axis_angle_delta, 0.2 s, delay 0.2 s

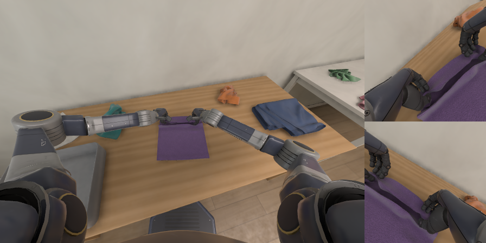R 584 -78 828, 11 16 -98, 98 15 14, 20, tips 15 30 125, 21 65 125, 4 65 125, -13 65 121, -28 67 109. L 585 105 827, 11 -16 -98, -98 16 -14, 10, tips 16 -37 123, 20 -61 125, 4 -63 125, -13 -59 122, -28 -60 109. Base. Head 0 52. Camera 109 0 1426, 62 0 -79, 0 -100 0

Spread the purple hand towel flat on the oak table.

right position: 0.8 -0.1 -0.2; rotation: -0.14 0.99 0.09 6.3; gripper: 2.7; thumb: 0.0 -0.4 -0.1; index: 0.0 0.4 0.0; middle: 0.0 0.4 0.0; ring: 0.0 0.5 0.1; little: 0.0 0.5 0.0
left position: 0.8 0.0 -0.1; rotation: 0.12 0.98 -0.17 6.5; gripper: 2.3; thumb: -0.1 1.1 0.1; index: 0.0 -0.7 0.1; middle: 0.0 -0.6 0.1; ring: 0.0 -0.9 0.0; little: 0.0 -0.8 0.0
base: 0.0 0.0 0.0
head: 0.1 0.0
